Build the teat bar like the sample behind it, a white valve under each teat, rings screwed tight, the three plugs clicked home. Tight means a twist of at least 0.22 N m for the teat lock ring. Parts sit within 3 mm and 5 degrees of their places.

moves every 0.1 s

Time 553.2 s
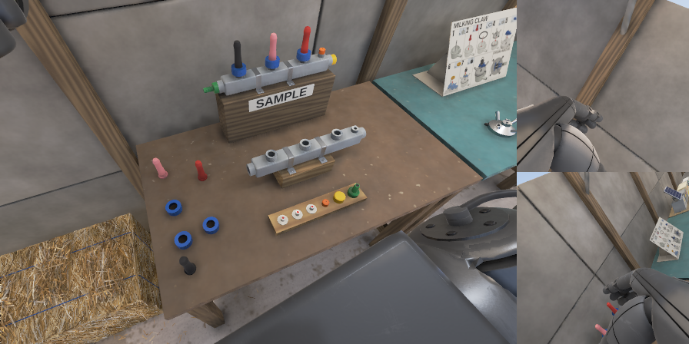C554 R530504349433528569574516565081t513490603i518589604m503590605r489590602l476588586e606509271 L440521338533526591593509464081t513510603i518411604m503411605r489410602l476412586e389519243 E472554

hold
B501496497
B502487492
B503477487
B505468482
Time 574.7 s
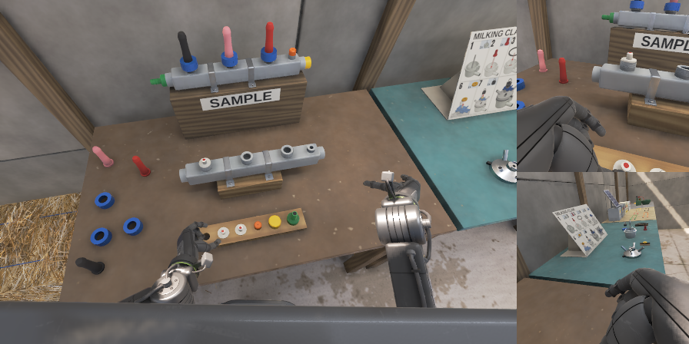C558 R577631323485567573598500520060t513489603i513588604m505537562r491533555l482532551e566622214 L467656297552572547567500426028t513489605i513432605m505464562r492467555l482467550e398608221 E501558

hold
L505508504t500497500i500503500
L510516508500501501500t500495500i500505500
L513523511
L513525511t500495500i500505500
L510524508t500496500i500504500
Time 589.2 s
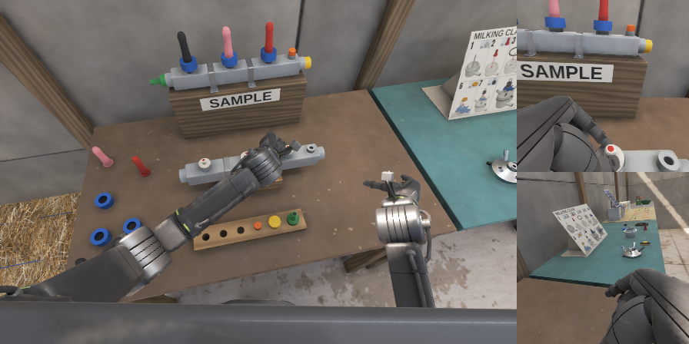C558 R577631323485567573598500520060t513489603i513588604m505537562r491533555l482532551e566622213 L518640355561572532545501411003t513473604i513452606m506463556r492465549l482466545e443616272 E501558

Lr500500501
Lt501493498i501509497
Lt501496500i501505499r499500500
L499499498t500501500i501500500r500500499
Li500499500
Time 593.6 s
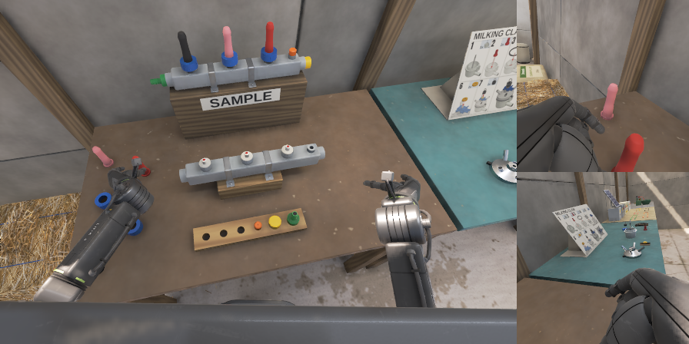C558 R577631323485567573598500520060t513489603i513588604m505537562r491533555l482532551e566622214 L402658347504565576600500495035t513493604i513428605m505463562r492466555l482467550e407615241 E501558

L501513515
L501520520t500495500i500505500
L501523520t500496500i500505500
L501521515t500496500i500505500
L501518509t500496500i500505500
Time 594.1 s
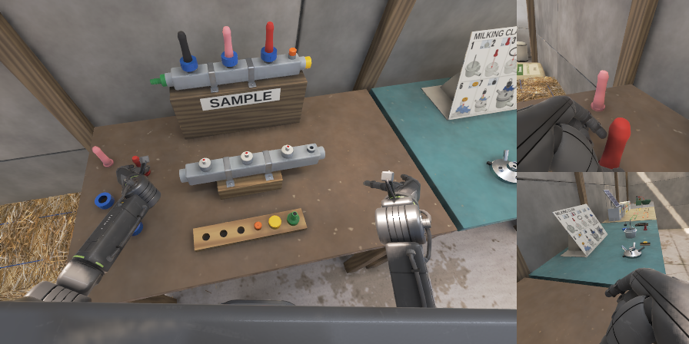C558 R577631323485567573598500520060t513489603i513588604m505537562r491533555l482532551e566622213 L402666355504564576600500495024t513486604i513436605m505463562r492466555l482467550e413617248 E501558

L500512504t500496500i500505500
L501508502t500496500i500505500
Lt500496500i500505500
Lt500496500i500506500
L500500499t500496500i500506500
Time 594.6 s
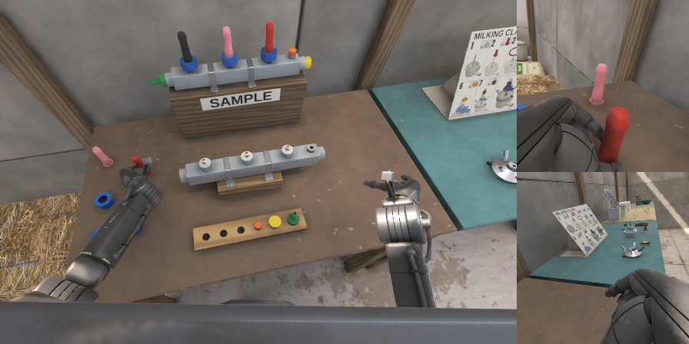C558 R577631323485567573598500520060t513489603i513588604m505537562r491533555l482532551e566622213 L403669356504564576600500495015t513481605i513444606m505463562r492466555l482467550e415617251 E501558

Lt500496500i500506500
Lt499496500i500506500
Lt500499500i500502500
Lt500495499i501506498
Lt501490497i502510496m500500497r500500498l501500498
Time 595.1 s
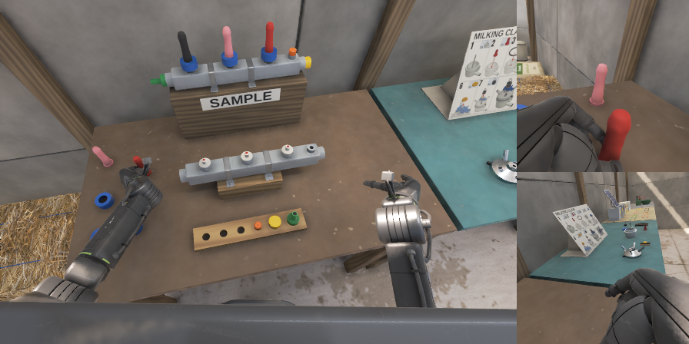C558 R577631323485567573598500520060t513489603i513588604m505537562r491533555l482532551e566622213 L402669356504564576600500495011t513479605i513448606m505463562r492466555l482467550e415617251 E501558

Lt501487497i502512496
Lr500500497
L502493499501501501500t501487497m500500497l501500498
L506484499501502501500i502511496r500500498e492497496
L517473498500504500500m500500497r500500498l500500498
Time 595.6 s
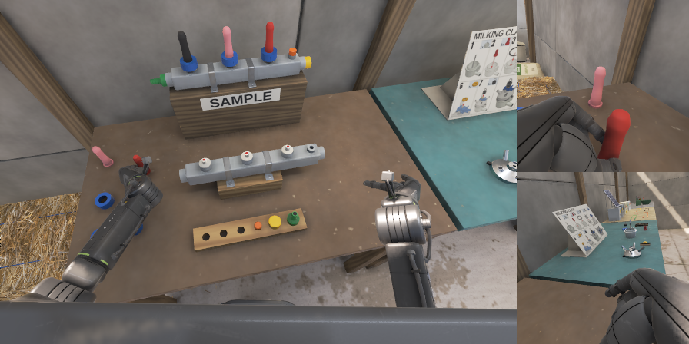C558 R577631323485567573598500520060t513489603i513588604m505537562r491533555l482532551e566622213 L404666356505564577600500494008t513477604i514449605m505463557r492466552l483467547e414617250 E501558

L533465498500507500500
L548462498500510500500i501511496m500500498r500500498l500500498
L557463498500512500500e500501496
L562464499500514500500m500500498r500500498l500499498e502501500
L564466500500516500500e503501503
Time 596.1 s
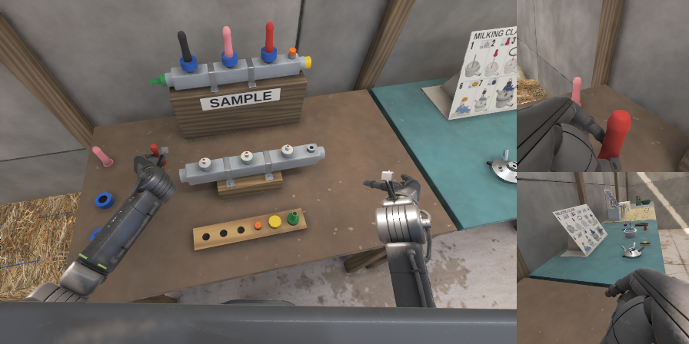C558 R577631323485567573598500520060t513489603i513588604m505537562r491533555l482532551e566622213 L424651355516565575598500479008t513477604i514450605m505463555r492466549l482466544e413617248 E501558

L564467501500518500500e505501507
L564467502501519500500t502489497m500499498r500499499l500499499e506501510
L565468503501519500500e508500513
L565468504501520499500e510500517
L566470503500520499500e511499520
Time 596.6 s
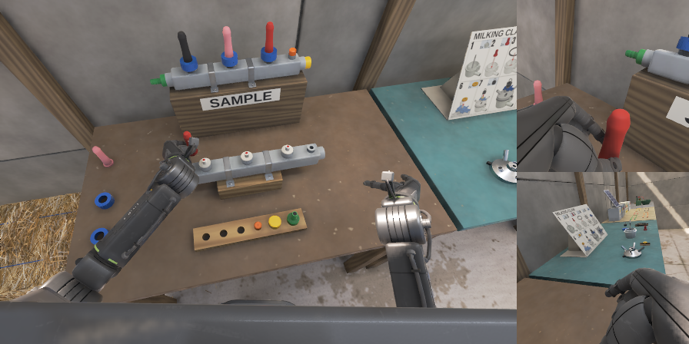C558 R577631323485567573598500520060t513489603i513588604m505537562r491533555l482532551e566622213 L451639357535564568589500454008t514476604i514450605m505462552r492466548l482465543e416618252 E501558

L566471503500520500500i501510497r499499499e513499522
L567473503500520500500e516499524
L568475502500520500500e519499525
L568478501500519500500e522498525
L569481499500518499500e526498524
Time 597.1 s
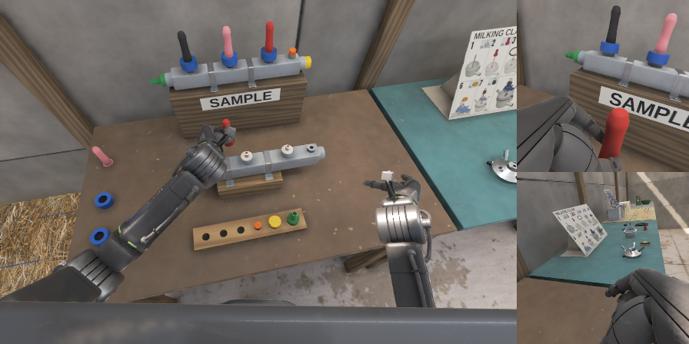C558 R577631323485567573598500520060t513489603i513588604m505537562r491533555l482532551e566622213 L479628358551565556574500432008t514476604i513449605m505462552r491465547l482465543e423617261 E501558

L570485498500517499500e530498522
L571490496500517499500e533498520
L570494494500515500500e535498518
L568499492500513500500e536499515
L559503492500510500500e533499511
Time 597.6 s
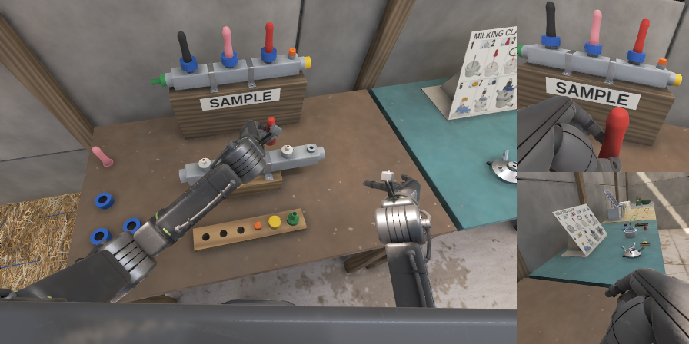C558 R577631323485567573598500520060t513489603i513588604m505537562r491533555l482532551e566622213 L508626356562565544558500418008t514476604i513449605m505462552r491465547l482465543e436617269 E501558

L546507493501508500500
L530508494
L516505496
L506502497500501499500
L501500499
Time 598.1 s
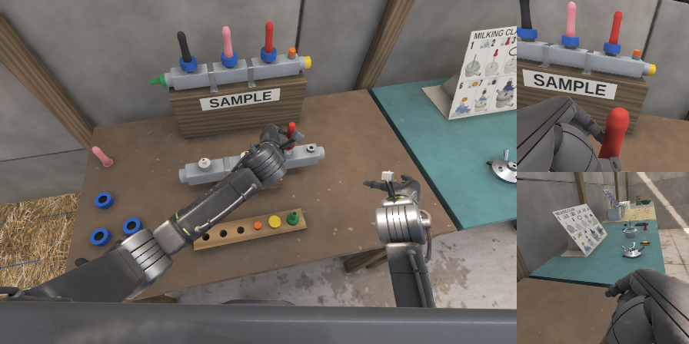C558 R577631323485567573598500520060t513489603i513588604m505537562r491533555l482532551e566622213 L518628354565564541553500415008t514476604i513449605m505462552r491465547l482465543e444617271 E501558

hold
hold
hold
hold
L498499499
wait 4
L499502499500500501500
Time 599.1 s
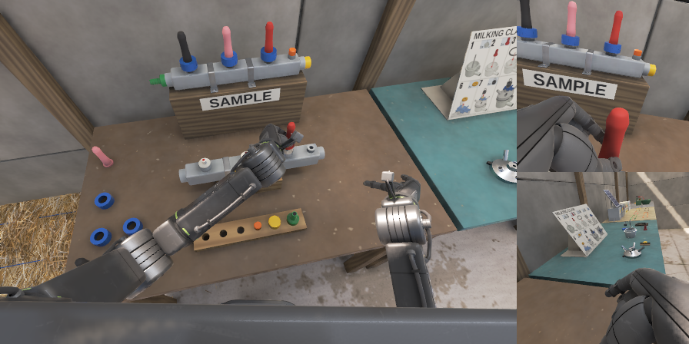C558 R577631323485567573598500520060t513489603i513588604m505537562r491533555l482532551e566622213 L518628354565564541553500415008t514476604i513449605m505462552r491465547l482465543e444617271 E501558

L498504500501500502500
L498506500
L499508500
L499509500500500501500
L499509499
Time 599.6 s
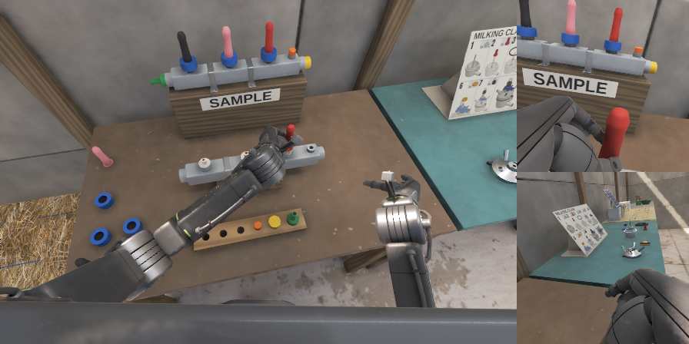C558 R577631323485567573598500520060t513489603i513588604m505537562r491533555l482532551e566622213 L518631355564565541553502415008t514476604i513450605m505462552r491465547l482465543e444617270 E501558

L499509499
L499510499t499489497r500499500
L499509500
hold
L499507501
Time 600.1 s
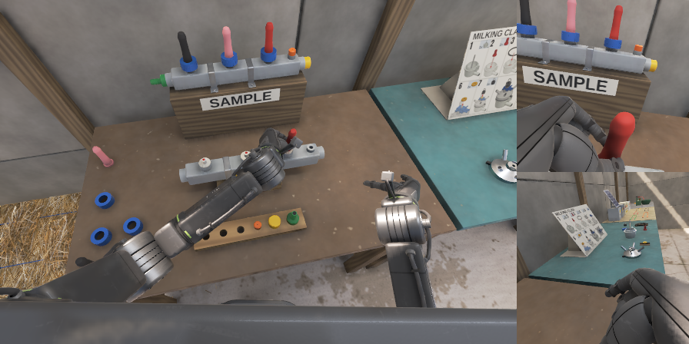C558 R577631324485567573598500520060t513489603i513588604m505537562r491533555l482532551e566622214 L518632355564565542553502415009t516478604i514452605m505462552r491464547l482465543e444617271 E501558

hold
Lt497487497i501506498
hold
L498502501
L498497500
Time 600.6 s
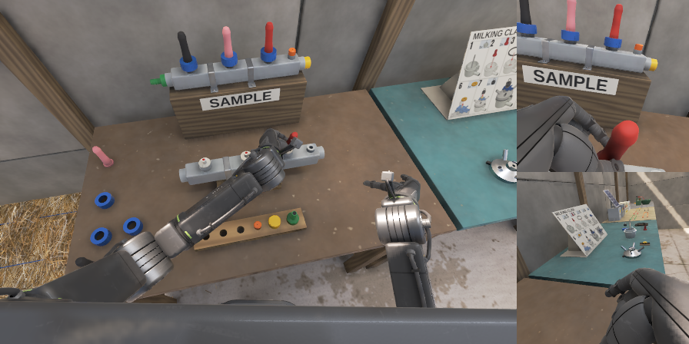C558 R577631324485567573598500520060t513489603i513588604m505537562r491533555l482532551e566622214 L518633355564565541553502415010t514479605i515452604m505462552r491464547l482465543e444617270 E501558

L499491499500500500500t499485496
L500488498
L500487497i501511496e497498504
Lt501488497
hold
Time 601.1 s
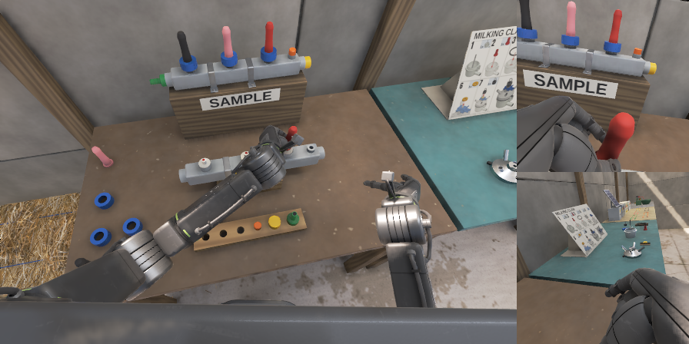C558 R577631323485567573598500520060t513489603i513588604m505537562r491533555l482532551e566622213 L518629354564565541553502415010t512477604i513448606m505462552r491464547l482465543e443617271 E501558

hold
hold
L499499500498500498500
L499500501495500496500
L499500502493500494500t503488497
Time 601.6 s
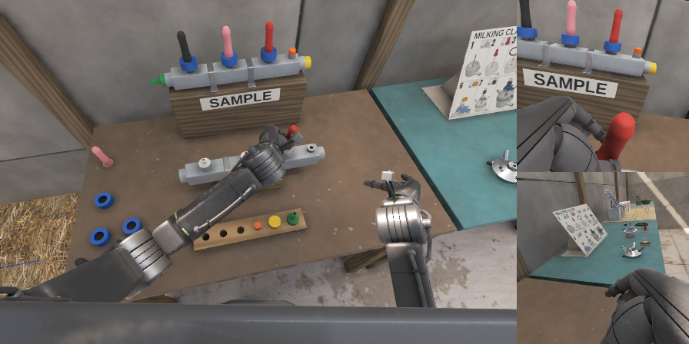C558 R577631323485567573598500520060t513489603i513588604m505537562r491533555l482532551e566622213 L518629354565565540553500415010t512478604i513448606m505462552r491464547l482465543e443617271 E501558

L499501502492500493500
L500501502492500493500
L499501502493500493500
L499503501495500495500
L499506500
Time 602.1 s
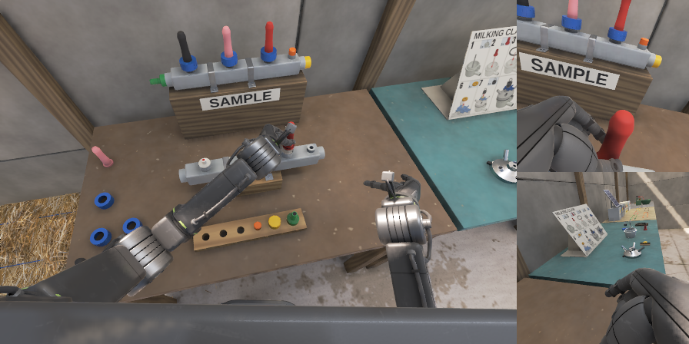C558 R577631323485567573598500520060t513489603i513588604m505537562r491533555l482532551e566622213 L518630355571562534552486416011t514478605i513448606m505462552r491464547l482465543e444616272 E501558

L499509499
L500509499
L500509499
L499508499
L499507499
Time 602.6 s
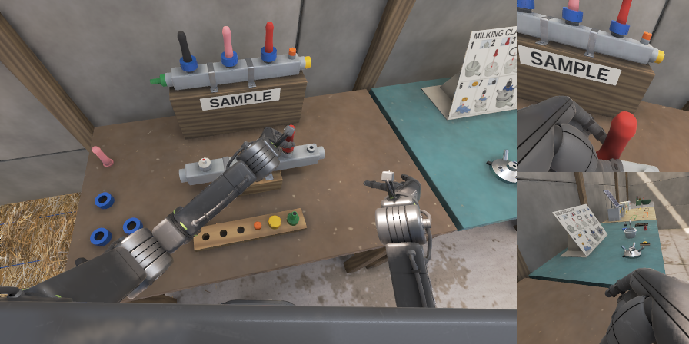C558 R577631323485567573598500520060t513489603i513588604m505537562r491533555l482532551e566622213 L518633355571562533552485416011t514478605i514448605m505462552r491464547l482465543e444617271 E501558

L500503499
hold
hold
hold
hold
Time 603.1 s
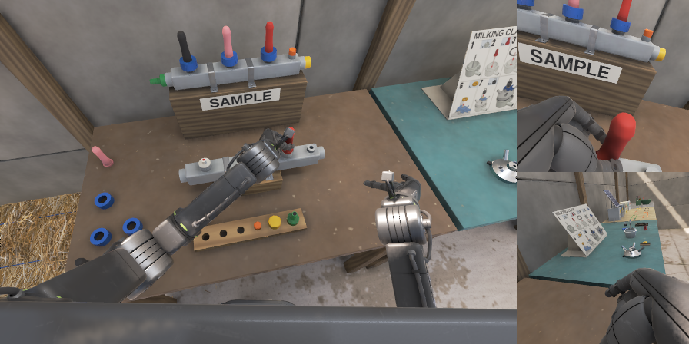C558 R577631323485567573598500520060t513489603i513588604m505537562r491533555l482532551e566622213 L518634355571562533552485416011t513478605i514448605m505462552r491464547l482465543e444617271 E501558

hold
L499499499t501493498i501506498
Lt500501500i500501500
Li500499500
Lt500502500i500499500
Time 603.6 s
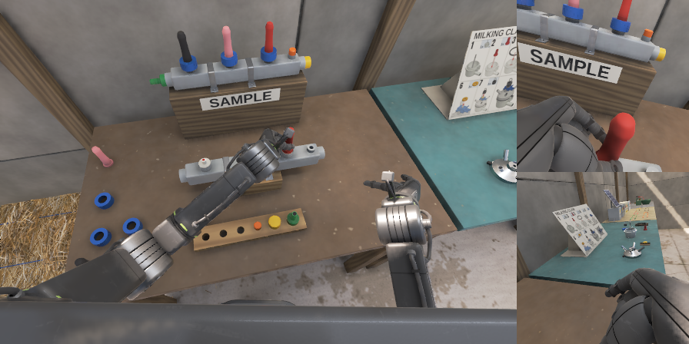C558 R577631323485567573598500520060t513489603i513588604m505537562r491533555l482532551e566622213 L518634355571562533552485416013t513480605i513446606m505462552r491464547l482465543e444617271 E501558

L499499499t500502500i500498500
L497498498t500503500i500498500
L492493496t500507500i500490500m500501504r500500501l500500502
L485489492t500512500i500486500m500502506r500502505l500501503
L474487486500498501500t500515500i500482500m500501507r500501504l500502505e477502492
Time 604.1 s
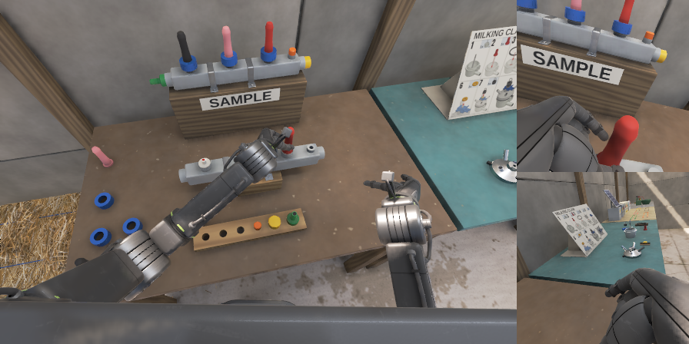C558 R577631323485567573598500520060t513489603i513588604m505537562r491533555l482532551e566622213 L516632354571562533552485416024t513487605i513437606m505463556r492465549l482466544e442617270 E501558

L463488479500495501500t500515500i500484500m500500505e471504484
L452493473500492502500t500509500i499490500m500500504r500502503l500500503e466506475
L445498468499489502500i499495499r500502503l501500501e464507467
L441504466499486502500r500501503l501500501e464507461
L440508465499485503500l501500501e465505458
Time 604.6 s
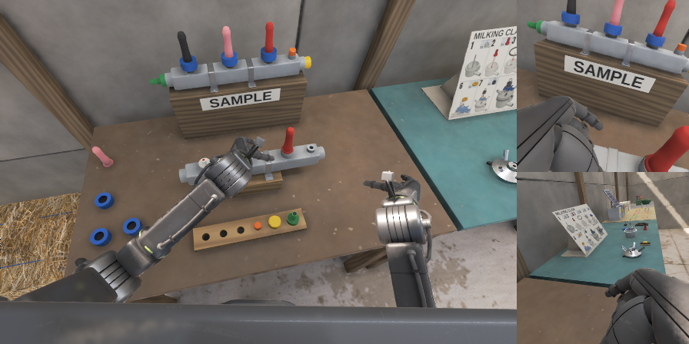C558 R577631323485567573598500520060t513489603i513588604m505537562r491533555l482532551e566622213 L497630344565564540562485423046t513501605i512421605m505464562r492467554l482467549e429620260 E501558

L440511465500483503500l500500501e468503456
L440513465500482504500r500499501l500500501e470500455
L441515466500481504500e479501449
L441516467500480504500e494503440
L441518467499480504500e509505432
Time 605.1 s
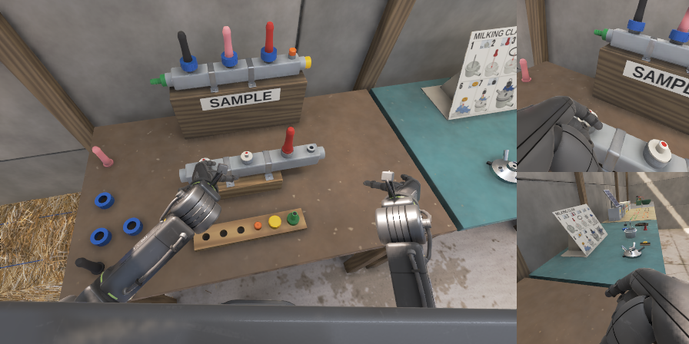C558 R577631323485567573598500520060t513489603i513588604m505537562r491533555l482532551e566622213 L473636331551567554579488440046t513501605i512421605m505464562r492466555l482467550e418620240 E501558

L441519467499479505500e521504428
L440521467499479505500e522500434
L440522468499478505500e514495444
L440523469499479505500e505491455
L440523470499479505500e499488462
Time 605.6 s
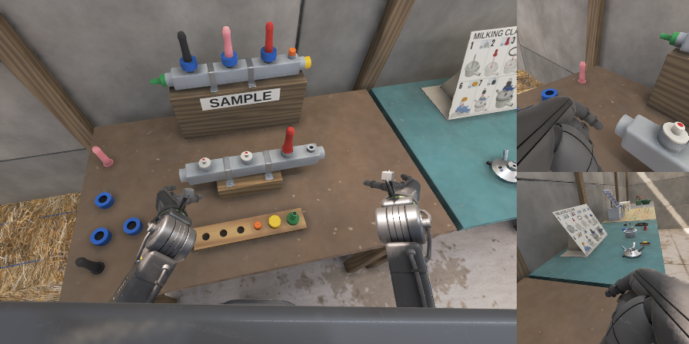C558 R577631324485567573598500520060t513489603i513588604m505537562r491533555l482532551e566622214 L448644319530570565593492465046t513501605i512421605m505464562r492466556l482467550e423620215 E501558

L440523471500480505500e496487467
L440524471500481504500e495487471
L441525471499482504500e494488475
L441526472499483504500e494488478
L443526474499485503500e494489483
